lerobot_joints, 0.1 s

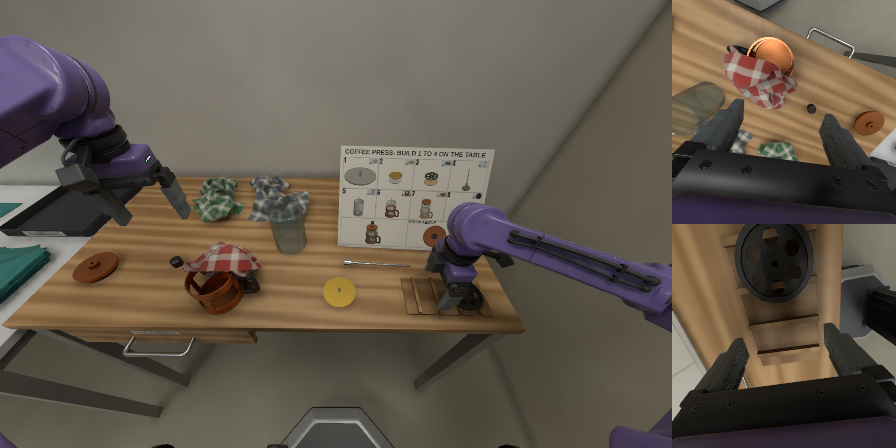R joints 105 69 77 125 -52 -106 -2, 414 -249 909, 0 1 -100, -100 0 0, 94. L joints 148 64 58 101 -12 -136 96, 440 340 1122, 0 0 -100, -18 98 0, 94. Torso joints 685. Base. Head 0 45. Camera 131 0 1404, 71 0 -71, 0 -100 0
{"right_j1.pos": 104.7, "right_j2.pos": 69.3, "right_j3.pos": 77.1, "right_j4.pos": 124.8, "right_j5.pos": -51.5, "right_j6.pos": -106.0, "right_j7.pos": -1.8, "right_grip.pos": 100, "left_j1.pos": 147.9, "left_j2.pos": 63.8, "left_j3.pos": 58.4, "left_j4.pos": 100.8, "left_j5.pos": -11.9, "left_j6.pos": -136.2, "left_j7.pos": 95.6, "left_grip.pos": 100, "t1.pos": 684.7, "forward.pos": 0.0, "left.pos": 0.0, "turn_left.pos": 0.0, "pan.pos": 0.1, "tilt.pos": 45.1}

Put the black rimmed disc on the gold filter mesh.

{"right_j1.pos": 105.6, "right_j2.pos": 77.7, "right_j3.pos": 76.1, "right_j4.pos": 124.1, "right_j5.pos": -51.6, "right_j6.pos": -108.6, "right_j7.pos": -9.4, "right_grip.pos": 100, "left_j1.pos": 147.9, "left_j2.pos": 63.8, "left_j3.pos": 58.4, "left_j4.pos": 100.8, "left_j5.pos": -11.9, "left_j6.pos": -136.2, "left_j7.pos": 95.6, "left_grip.pos": 100, "t1.pos": 684.7, "forward.pos": 0.0, "left.pos": 0.0, "turn_left.pos": 0.0, "pan.pos": 0.2, "tilt.pos": 45.1}
